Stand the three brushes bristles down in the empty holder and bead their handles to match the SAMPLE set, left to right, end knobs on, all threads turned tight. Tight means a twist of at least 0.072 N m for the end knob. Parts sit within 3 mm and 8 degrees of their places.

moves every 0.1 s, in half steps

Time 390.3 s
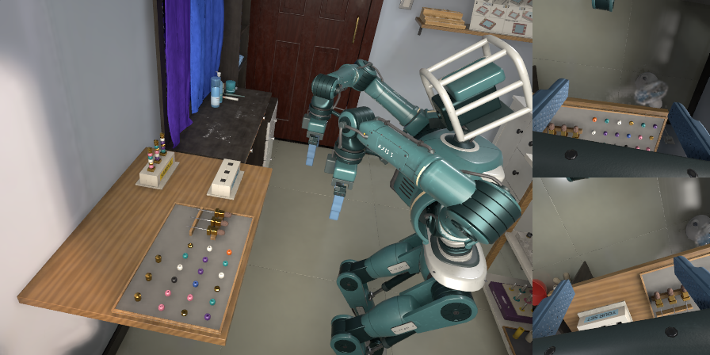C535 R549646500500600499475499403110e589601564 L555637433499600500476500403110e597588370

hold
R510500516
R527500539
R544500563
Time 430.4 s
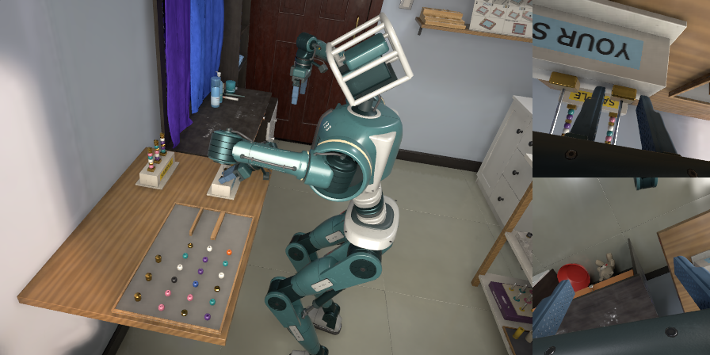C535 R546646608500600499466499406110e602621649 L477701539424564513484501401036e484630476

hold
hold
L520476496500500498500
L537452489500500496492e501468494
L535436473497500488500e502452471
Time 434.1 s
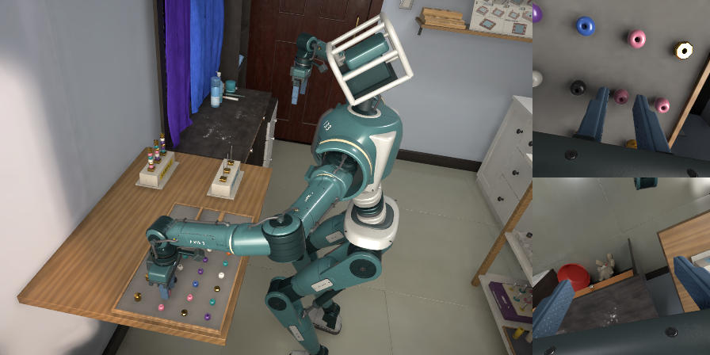C535 R546646608500600499466499406110e602621649 L453713417500600500485500401028e522636397

L500512500
hold
hold
L500500500500500500484
hold
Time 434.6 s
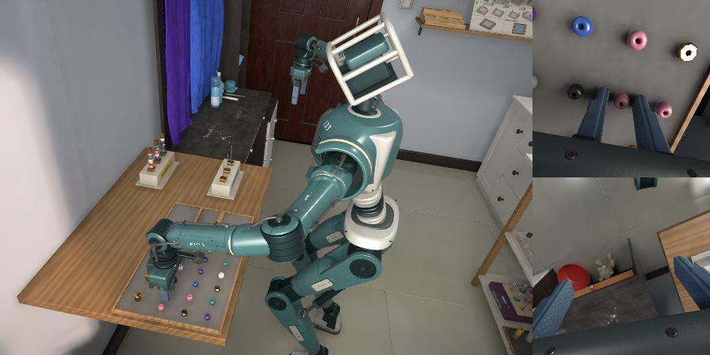C535 R546646608500600499466499406110e602621649 L453715417500600500485500401028e522636398

hold
hold
hold
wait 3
L501474508
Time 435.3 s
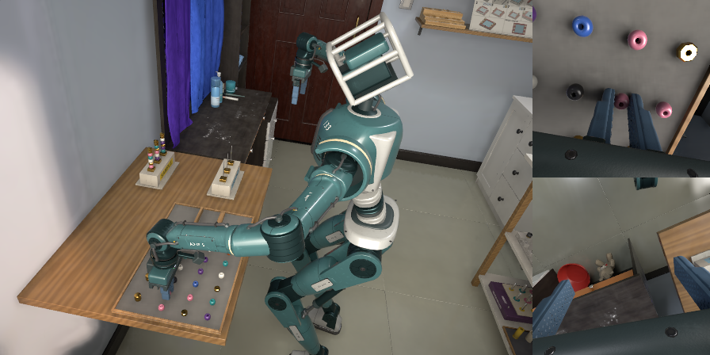C535 R546646608500600499466499406110e602621649 L453715417500600500485500401016e522636398

L505450522
L513448553e502490502
L518460582e491488507
L520466596e481488512
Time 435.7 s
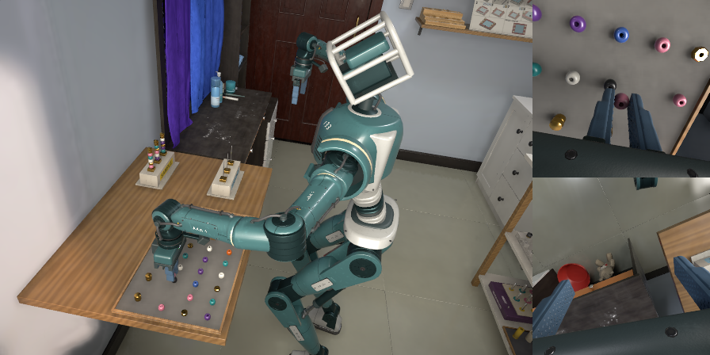C535 R546646608500600499466499406110e602620649 L455705428499600500485499401016e522635397

L522468598e478486517
L523468600
L522468598
L522468598
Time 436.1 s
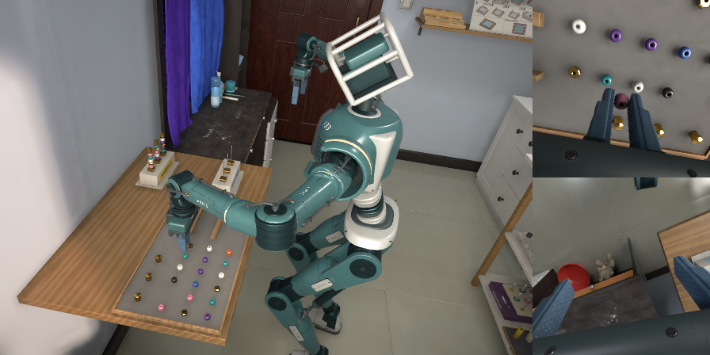C535 R546646608500600499466499406110e602621649 L460698450499600500485499401016e516631401

L522468598
L522468598e455472542
L522470598e454468548
L521468600500502500500e452468554
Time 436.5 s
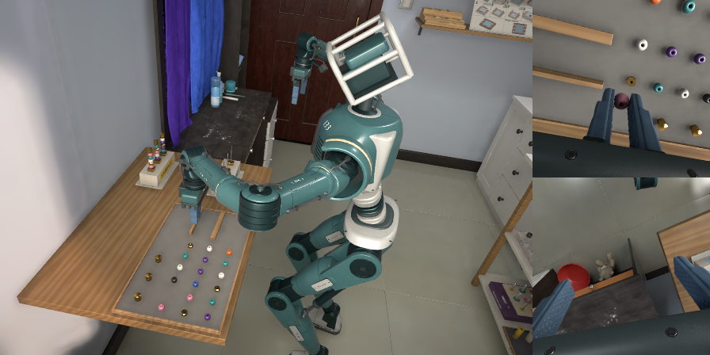C535 R546646608500600499466499406110e602620649 L464691471499600500485500401016e507625410

L522468598e455470558
L522468598e456470566
L520470598e458472570
L520470598e461472575
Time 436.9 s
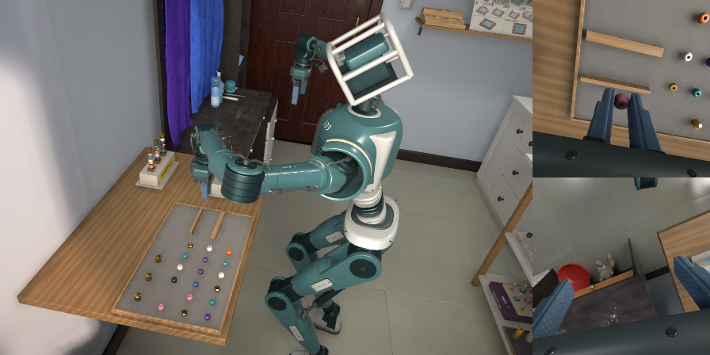C535 R546646608500600499466499406110e602620649 L469684493500600499484499401016e497619424

L522472598e466474579
L521474600e470476584
L521478600e475478588
L521482600
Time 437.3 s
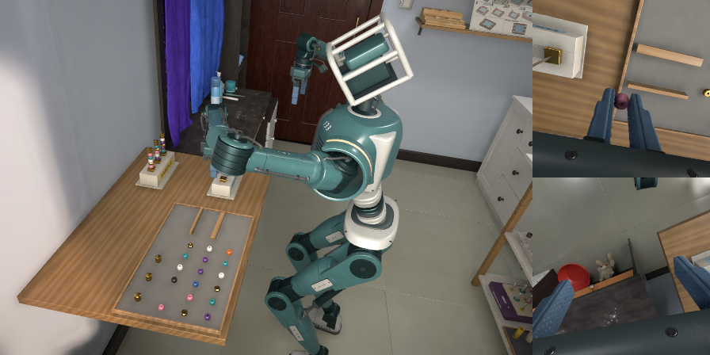C535 R546646608500600499466499406110e602621649 L473678515500600500484500401016e490613443

L520486598
L519492588
L517498572
L513500553
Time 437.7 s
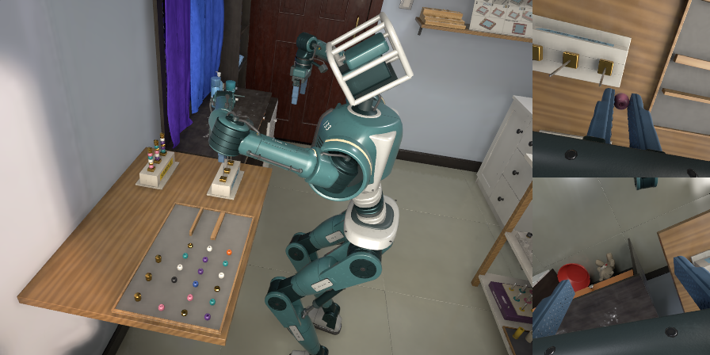C535 R546646608500600499466499406110e602621649 L478676534500600500484500401016e487612461

L506502535e501494536
L502502518
L501500506
hold
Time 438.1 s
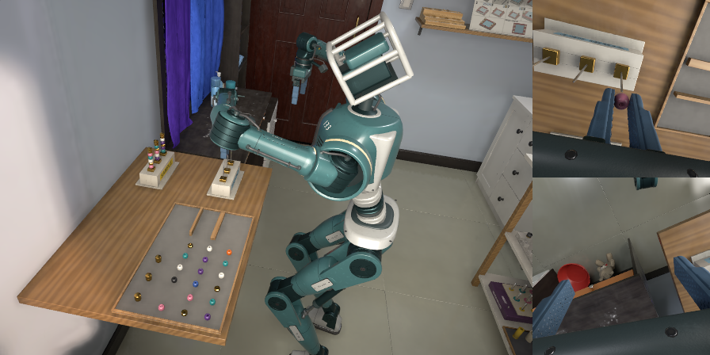C535 R546646608500600499466499406110e602620649 L479676539500600500484500401016e487611465

hold
L498512498
L498524498
L498524498
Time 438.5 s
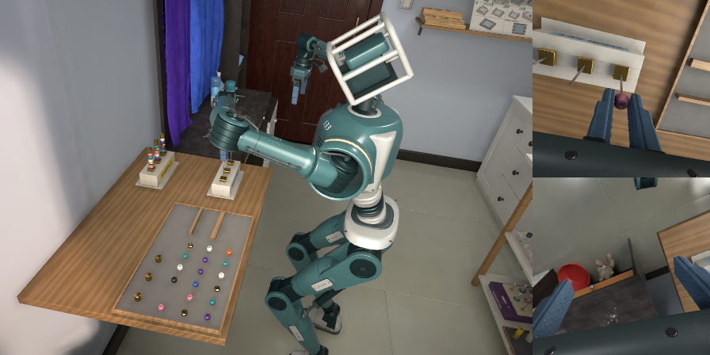C535 R546646608500600499466499406110e602620649 L478680539500600500484500401016e486613465

L500518498
L500520500
L500528500
L500540500
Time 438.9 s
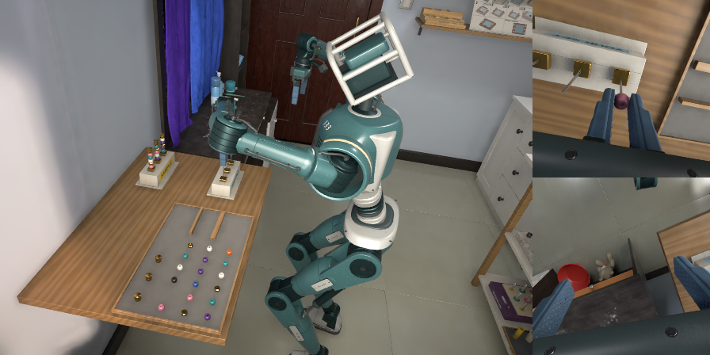C535 R546646608500600499466499406110e602620649 L478685539500600500484500401016e486615466

L500552500
L500556500
L500552500
L500542500e497516508
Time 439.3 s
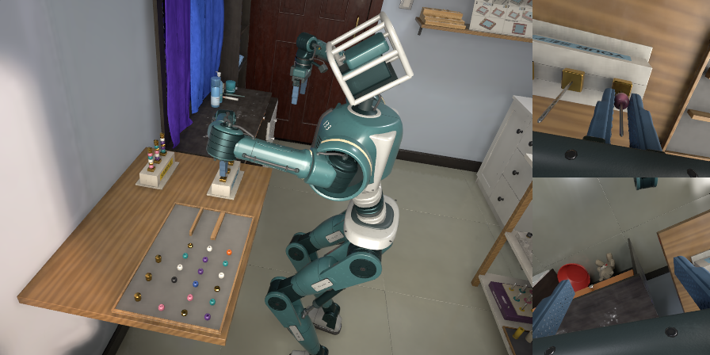C535 R546646608500600499466499406110e602620649 L478697539500600500484500401016e484621467

L500528500e499508506
L500514500
hold
hold
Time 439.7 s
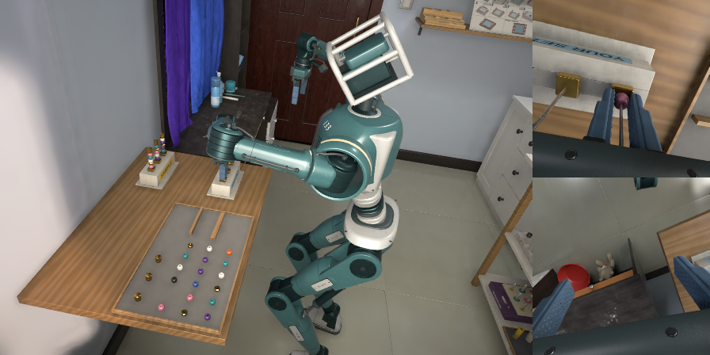C535 R546646608500600499466499406110e602620649 L478699539500600500484500401016e484622467

L500500500500500500512
hold
hold
hold
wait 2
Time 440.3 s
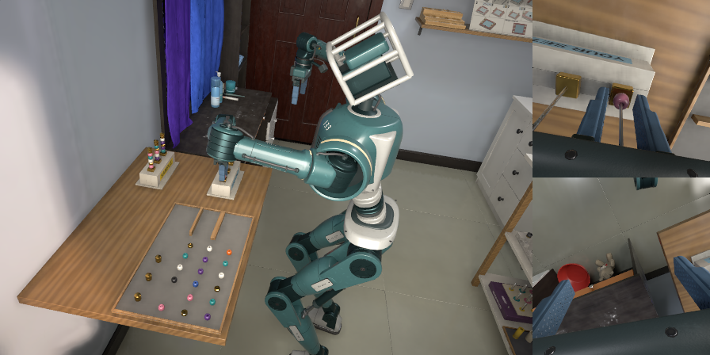C535 R546646608500600499466499406110e602620649 L478699539500600500484500401028e484622467

L512474499
L526446495
L536426481
L538424465e513452460
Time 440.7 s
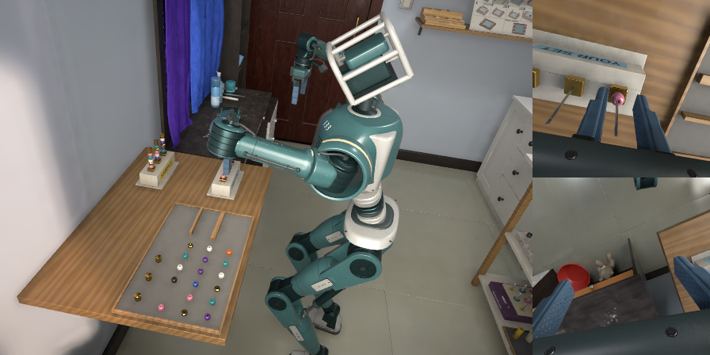C535 R546646608500600499466499406110e602620649 L483689537500600500484500401028e485617464

L522442435
L501468409
L481498400
L469520399
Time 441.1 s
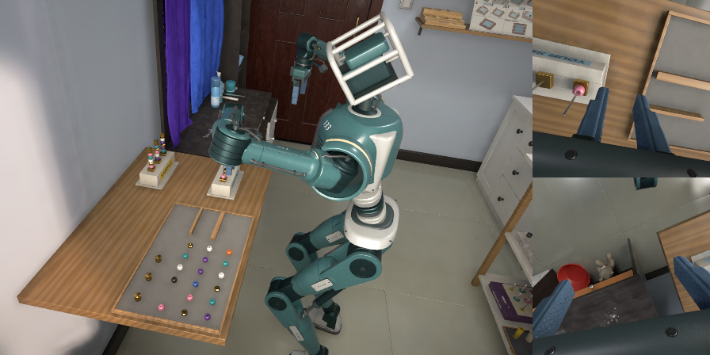C535 R546646608500600499466499406110e602620649 L484682520499600501484501401028e489613446

L464534404e522524417
L460542408e525524424
L459542410
L458544408
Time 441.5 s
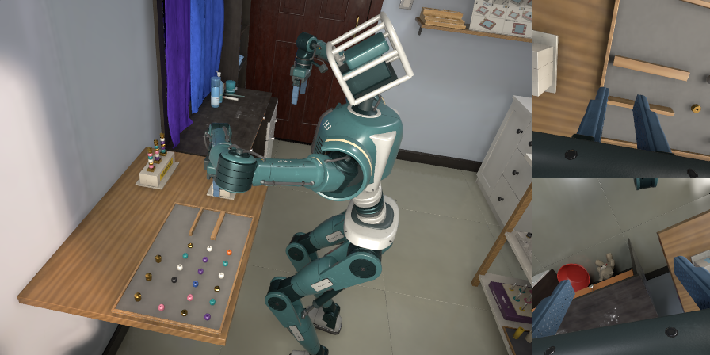C535 R546646608500600499466499406110e602620649 L476690499500600500484500401028e494619428

L458542410
L460544410
L459544412500498500500e534522449
L461546414
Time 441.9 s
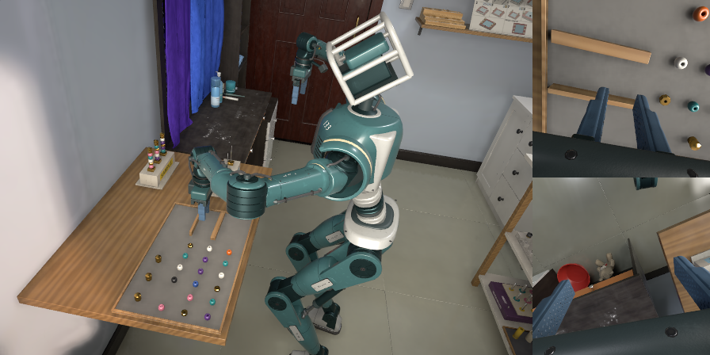C535 R546646608500600499466499406110e602620649 L467700479500600500484500401028e502626415

L464540426
L472534437
L478526454
L486518469
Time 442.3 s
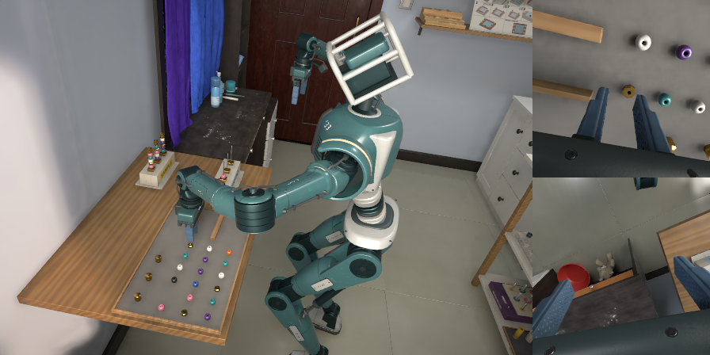C535 R546646608500600499466499406110e602620649 L461707465500600500485500401028e506630410

L494508485
L498502496
hold
hold
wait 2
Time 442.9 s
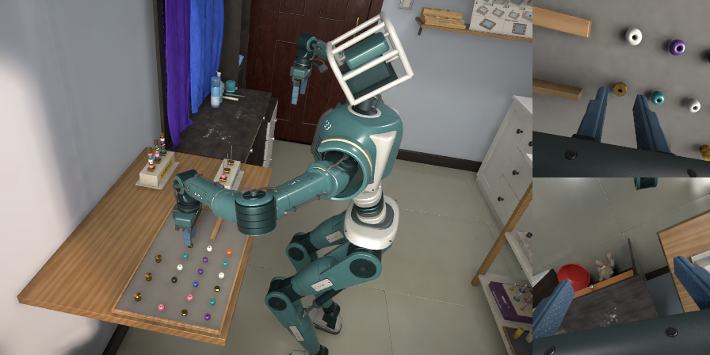C535 R546646608500600499466499406110e602620649 L460709463500600500485500401028e507631409

L500516502
L500530502
L500532502
L500526500
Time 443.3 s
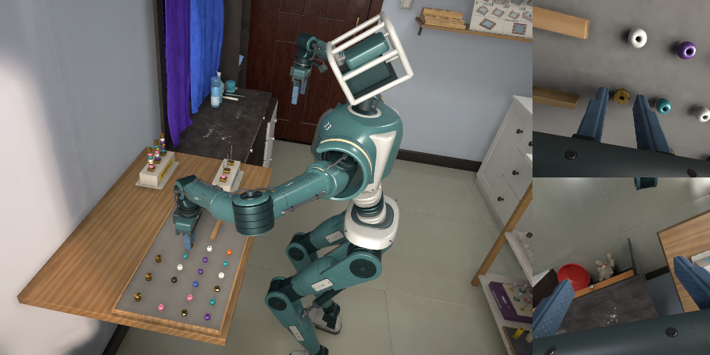C535 R546646608500600499466499406110e602620649 L460714464500600500485500401028e505632410

L502514500
hold
hold
L500500500500500500484
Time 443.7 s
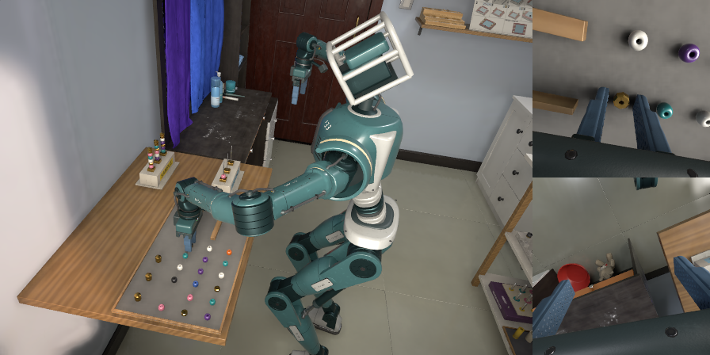C535 R546646608500600499466499406110e602620649 L460715464500600500485500401027e505632411

hold
hold
hold
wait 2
L501472508
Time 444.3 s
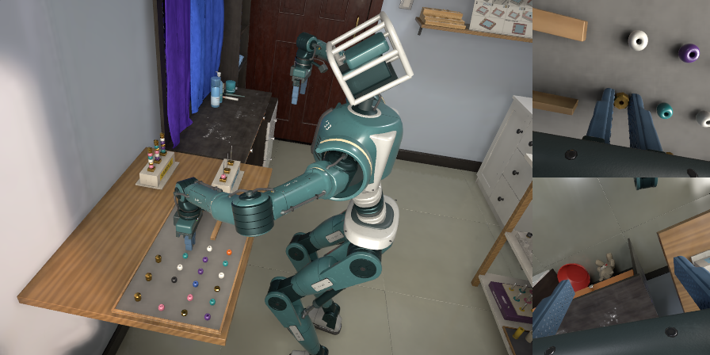C535 R546646608500600499466499406110e602620649 L460715464500600500485500401017e505632411

L504444520e500480502
L512436547e488474516
L519442574e474470534
L521446590
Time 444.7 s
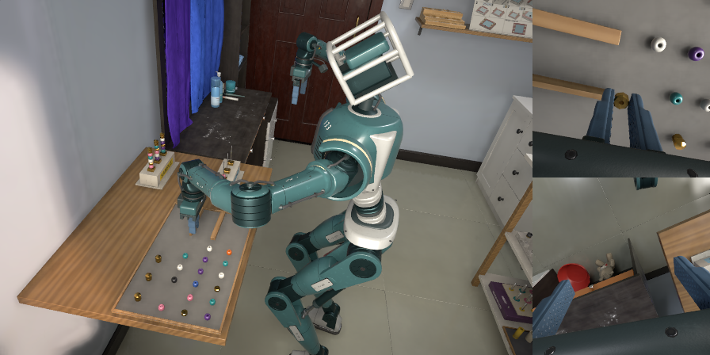C535 R546646608500600499466499406110e602620649 L462703474500600500485500401017e503627414

L522446592
L524446592
L524446592500500500500
L524448592e470464566
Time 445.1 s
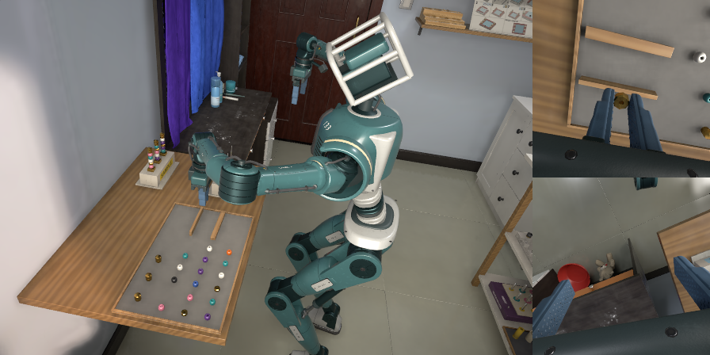C535 R546646608500600499466499406110e602621649 L467691494500600500485500401017e495621426

L524450592e473462572
L522452594e475468578
L522458596e480472581
L524464598
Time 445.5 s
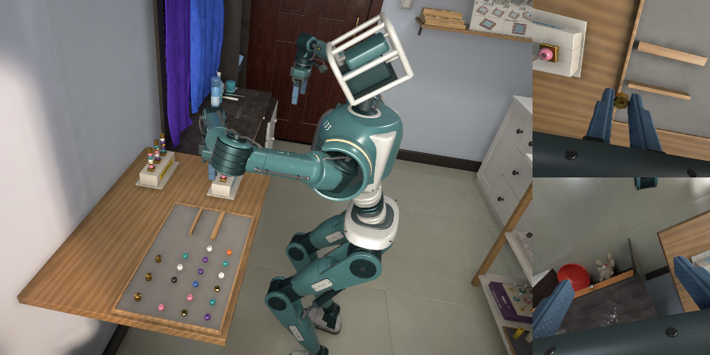C535 R546646608500600499466499406110e602621649 L472681515500600500485500401017e490614443

L524472598
L523482588
L519490574
L513496555
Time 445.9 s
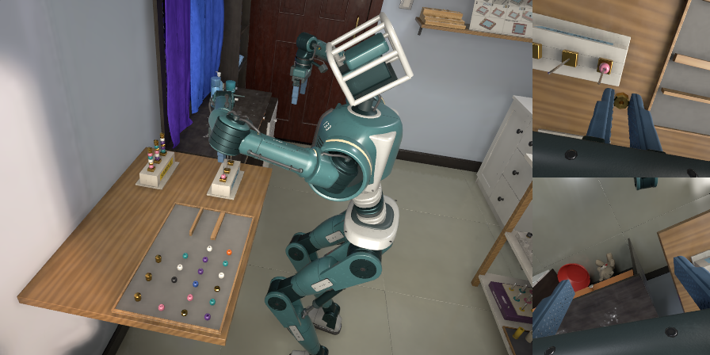C535 R546646608500600499466499406110e602621649 L477676534500600500485500401017e487611460

L509498537e501494536
L504500518
hold
hold
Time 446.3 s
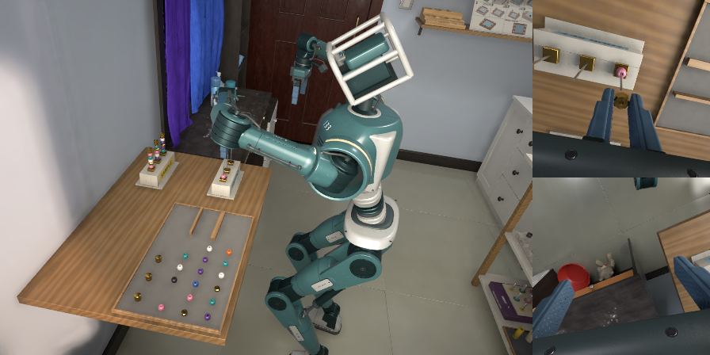C535 R546646608500600499466499406110e602621649 L478676539500600500485500401017e487611465

hold
L500514500
L500528500
L498530500
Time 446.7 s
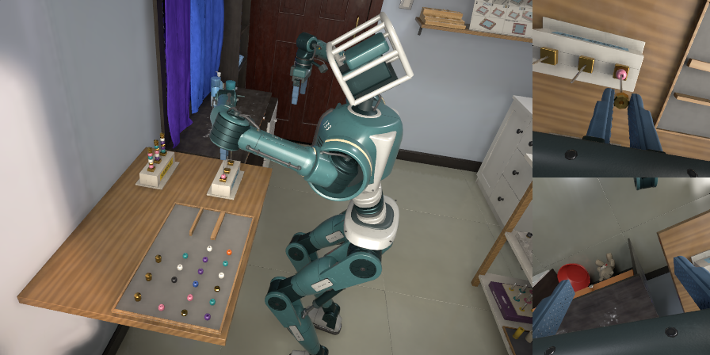C535 R546646608500600499466499406110e602621649 L478679539500600500485500401017e487612465

L500524500
L500526500
L500534500
L500546498
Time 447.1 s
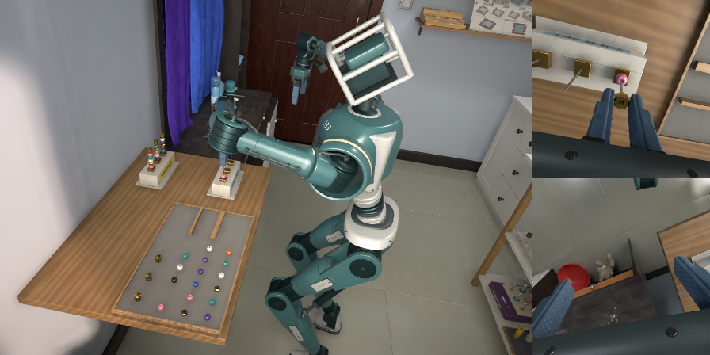C535 R546646608500600499466499406110e602621649 L478685539500600500485500401017e486615466

L500556500e495520509
L500550500
L500536500
L500518500
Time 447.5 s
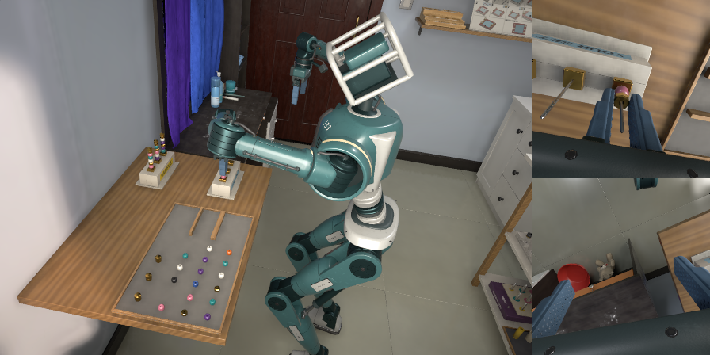C535 R546646608500600499466499406110e602621649 L478695539500600500485500401017e485620467

hold
L500500500
hold
L500500500500500500511
hold
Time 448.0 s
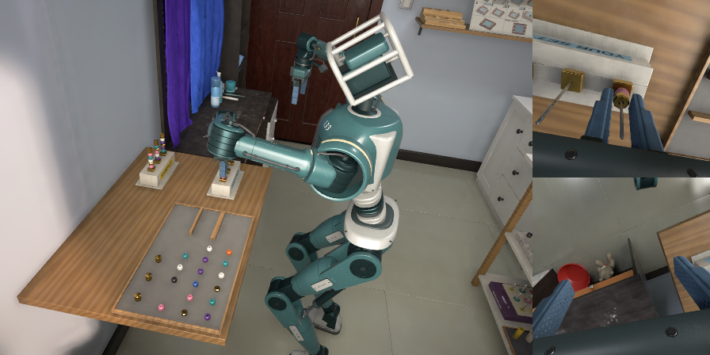C535 R546646608500600499466499406110e602621649 L478696539500600500485500401024e485620467

hold
hold
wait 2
L512476497
L527452493
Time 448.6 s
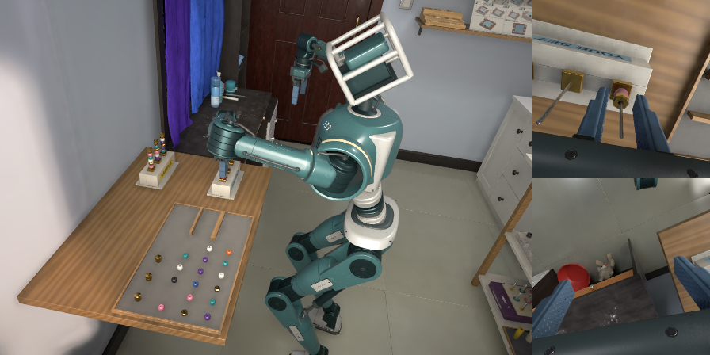C535 R545646608500600499466499406110e602621649 L479694539500600500485500401028e485619467

L537438475
L539440455
L523456429e515470428
L503478409
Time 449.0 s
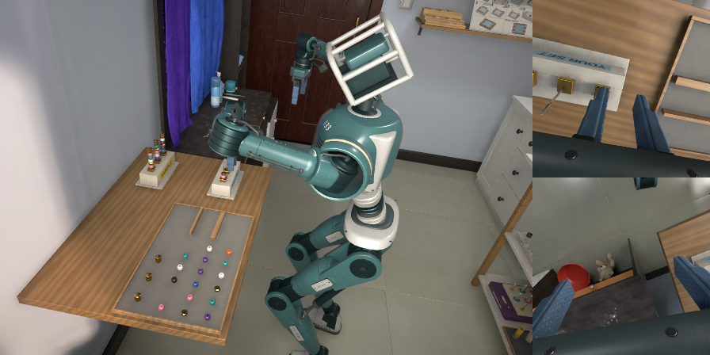C535 R546646608500600499466499406110e602621649 L486682529499600500485500401028e487612456

L490502401
L486522401
L484536403
L484542407e528526418
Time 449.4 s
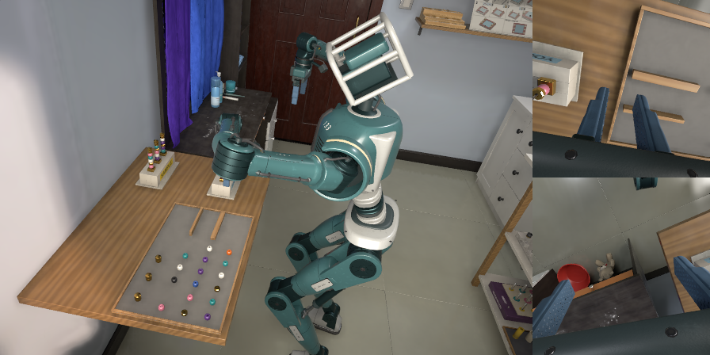C535 R546646608500600499466499406110e602621649 L484686508500600501485500401028e492616435

L482544407e533526423
L482542407
L482544407
L483544409
